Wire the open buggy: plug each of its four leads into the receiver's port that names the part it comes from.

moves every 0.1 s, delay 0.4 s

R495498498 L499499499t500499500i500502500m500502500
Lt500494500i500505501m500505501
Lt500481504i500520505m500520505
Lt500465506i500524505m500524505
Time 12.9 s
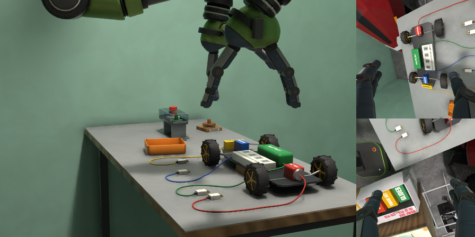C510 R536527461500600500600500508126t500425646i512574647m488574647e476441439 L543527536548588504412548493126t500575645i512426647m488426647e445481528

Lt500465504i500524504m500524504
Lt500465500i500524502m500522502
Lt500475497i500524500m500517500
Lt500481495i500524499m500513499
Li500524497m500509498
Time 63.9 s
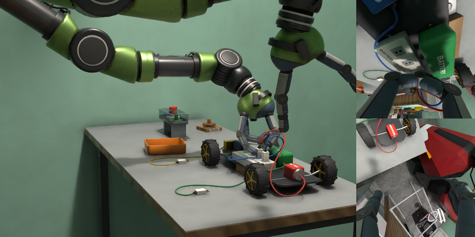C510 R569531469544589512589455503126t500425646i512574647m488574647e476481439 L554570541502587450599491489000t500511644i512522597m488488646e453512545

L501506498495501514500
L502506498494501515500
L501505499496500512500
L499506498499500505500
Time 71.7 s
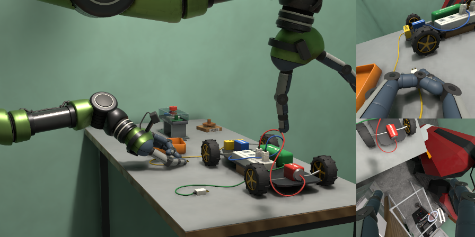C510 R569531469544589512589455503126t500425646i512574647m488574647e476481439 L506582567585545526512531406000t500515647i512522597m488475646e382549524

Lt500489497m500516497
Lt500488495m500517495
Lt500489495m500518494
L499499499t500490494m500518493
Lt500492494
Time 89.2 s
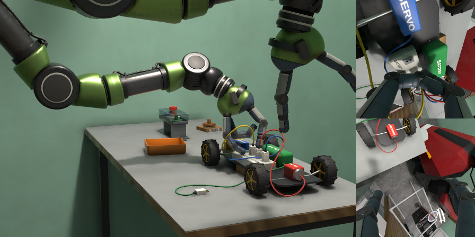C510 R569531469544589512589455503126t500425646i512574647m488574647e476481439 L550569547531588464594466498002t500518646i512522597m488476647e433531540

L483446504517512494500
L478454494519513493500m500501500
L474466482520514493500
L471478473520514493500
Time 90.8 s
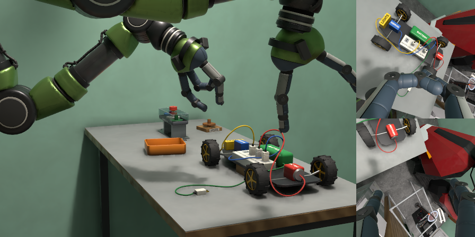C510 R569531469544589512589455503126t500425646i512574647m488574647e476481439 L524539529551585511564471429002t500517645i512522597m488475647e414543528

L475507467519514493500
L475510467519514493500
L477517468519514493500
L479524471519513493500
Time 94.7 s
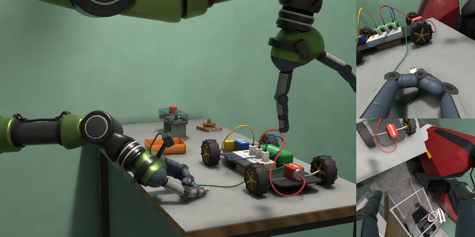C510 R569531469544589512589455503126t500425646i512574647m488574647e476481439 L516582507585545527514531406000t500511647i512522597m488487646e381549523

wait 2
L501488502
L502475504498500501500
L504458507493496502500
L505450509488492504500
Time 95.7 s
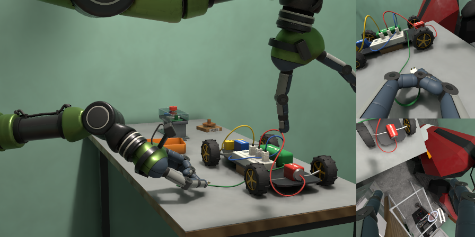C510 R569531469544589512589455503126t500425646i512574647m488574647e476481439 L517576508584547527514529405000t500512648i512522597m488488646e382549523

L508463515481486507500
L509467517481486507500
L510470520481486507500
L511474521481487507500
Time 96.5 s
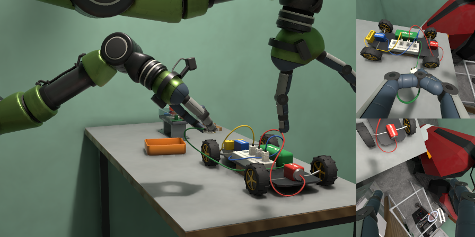C510 R569531469544589512589455503126t500425646i512574647m488574647e476481439 L522548517566571525541493409000t500512648i512522597m488488646e399547522

L514491528481487507500
L514494528481486507500
L515496529481486507500
L515498530481486507500
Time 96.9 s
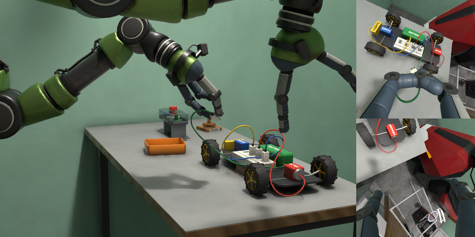C510 R569531469544589512589455503126t500425646i512574647m488574647e476481439 L526542525556581517556478420000t500512648i512522597m488488646e410544525

L515498530481487507500
L516499530481487507500
L516501530481486507500
L517505531481486507500
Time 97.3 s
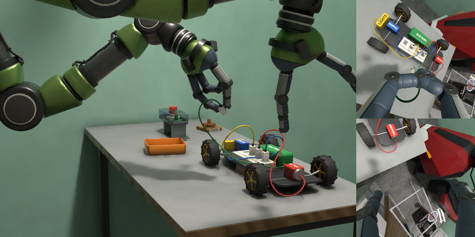C510 R569531469544589512589455503126t500425646i512574647m488574647e476481439 L530540533548587508568469434000t500512648i512522597m488488646e419541529

L517510530481486507500
L517516529481487507500
L517524524481486507500
L516532519481487507500
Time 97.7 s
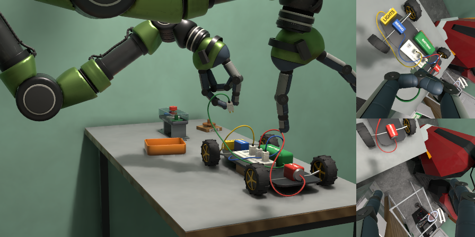C510 R569531469544589512589455503126t500425646i512574647m488574647e476481439 L536540543540592494580463453000t500512648i512522597m488488646e427536536

L513540511482487507500
L510543504484488506500
L506541498489491504500
L504533495494495502500
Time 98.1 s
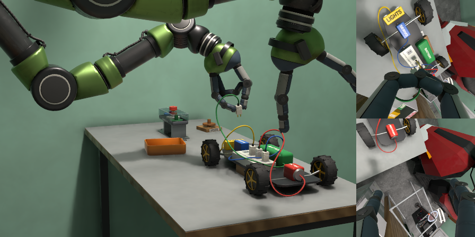C510 R569531469544589512589455503126t500425646i512574647m488574647e476481439 L542544553533592479589462475000t500512648i512522597m488488646e432531542

L501520495
hold
L499502498500500500500
hold
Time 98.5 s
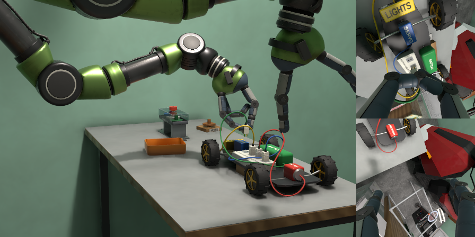C510 R569532469544589512589455503126t500425646i512574647m488574647e476481439 L547559556530589464594467497000t500512648i512522597m488488646e434530544

hold
hold
L499500499
L498501499
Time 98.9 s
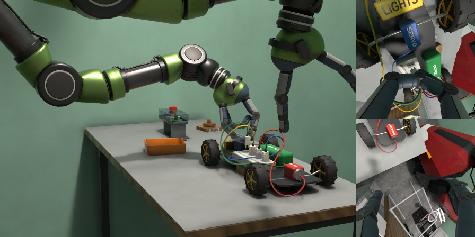C510 R569531469544589512589455503126t500425646i512574647m488574647e476481439 L548565555530588463595468500000t500512648i512522597m488488646e434530544

L498502499501501500500
L498503499
L499503499
L499503499
L499502499
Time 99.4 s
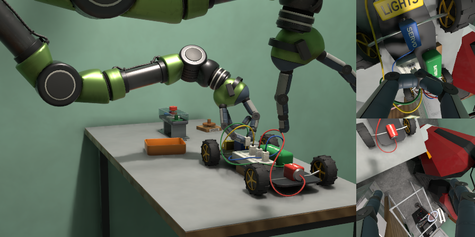C510 R569531469544589512589455503126t500425646i512574647m488574647e476481439 L548565555529588463595468500000t500512648i512522597m488488646e434530544

L499502499
L499503499
L499504498
L499506498
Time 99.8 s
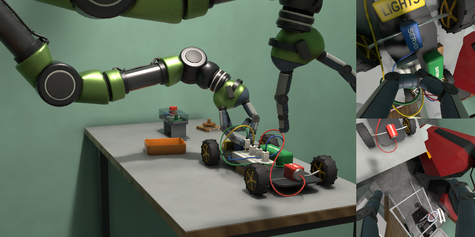C510 R569531469544589512589455503126t500425646i512574647m488574647e476481439 L547566555529588463595468499000t500512648i512522597m488488646e434530544

L499507498
hold
hold
hold
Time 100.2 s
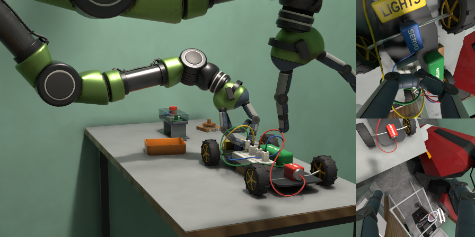C510 R569531469544589512589455503126t500425646i512574647m488574647e476481439 L547567555529588463595468499000t500512648i512522597m488489646e434530544

L502505499497500508500
L504505500495500514500
L504504500495500513500
L502505499498500507500
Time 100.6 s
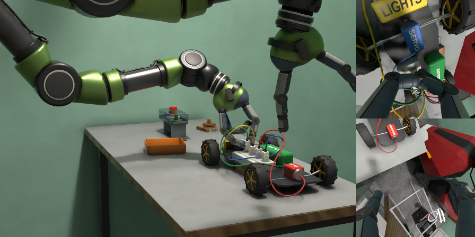C510 R568531469544589512589455503126t500425646i512574647m488574647e476481439 L547568555530588463595468499000t500513648i512522597m488490645e434530544

L499505498502500496500
L495505496506500487500
L493505496509500480500
L492505495509500479500
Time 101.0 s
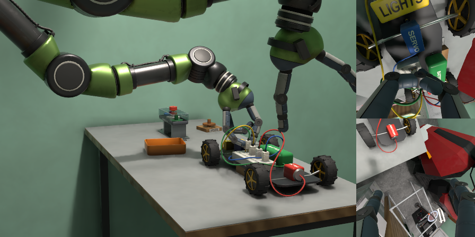C510 R568531469545589512589455503126t500425646i512574647m488574647e476481439 L548568555520589459598478500000t500512648i512522597m488489645e439525546

L494505496507500484500
L497505497503500492500
L501505499498500504500
L504504500495500514500
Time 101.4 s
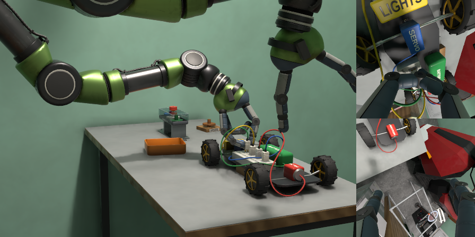C510 R568531469544589512589455503126t500425646i512574647m488574647e476481439 L547568555532588464594465498000t500513648i512522597m488490645e434530544

L507505501492500521500
L507505501492500522500
L505505501494500516500
L502505500498500508500
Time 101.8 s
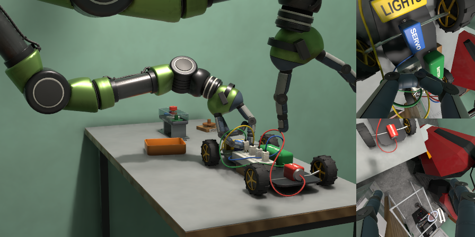C510 R568531469544589512589455503126t500425646i512574647m488574647e476481439 L547569554538586466591459497000t500513648i512522597m488490645e428534542

L499504499502500496500
L495504497506500486500
L493505496509500480500
L492505496509499479500
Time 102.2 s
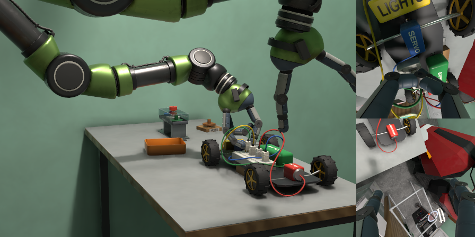C510 R568531469544589512589455503126t500425646i512574647m488574647e476481439 L548569555519589459598479499000t500512648i512522597m488489645e439525546

L494505497507499484500
L497505498503500492500
L501505499499500504500
L504505500495500514500
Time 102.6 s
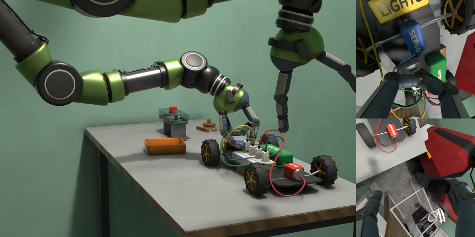C510 R568531469544589512589455503126t500425646i512574647m488574647e476481439 L547569555532588464594465498000t500513648i512522597m488490645e434530544

L506505501492500521500
L507506502492500522500
L506506501494500516500
L503505500498500508500
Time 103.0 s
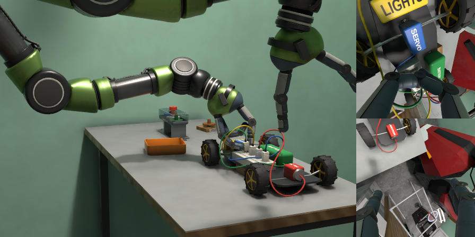C510 R568531469544589512589455503126t500425646i512574647m488574647e476481439 L547569554538586466591459497000t500513648i512522597m488490645e428534542

L498503498502500496500
L495503497506500487500
L493503496508500482500
L493503496507500483500
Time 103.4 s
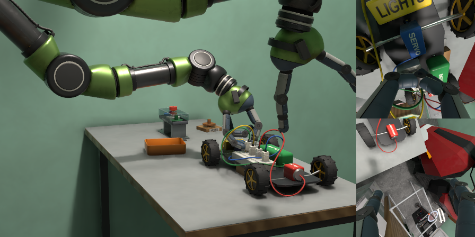C510 R569531469544589512589455503126t500425646i512574647m488574647e476481439 L548570555519589459598479499000t500512648i512522597m488489645e439525546

L496503497504500491500m500513495
L499502498500500501500t500489496m500512496
L501499500498500506500
L501496501498500507500
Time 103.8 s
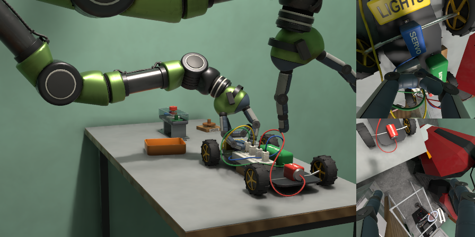C510 R569531469544589512589455503126t500425646i512574647m488574647e476481439 L547570555531588464594466498000t500513648i512522597m488491644e434529544

hold
hold
L500497500
hold
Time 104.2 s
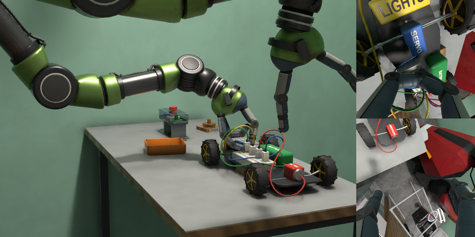C510 R569531469544589512589455503126t500425646i512574647m488574647e476481439 L547570555533588464593464497000t500513648i512522597m488491645e432531543

hold
Lt500513499m500489499
Lt500514498m500490498
Lt500512497
Lt500506499m500487499
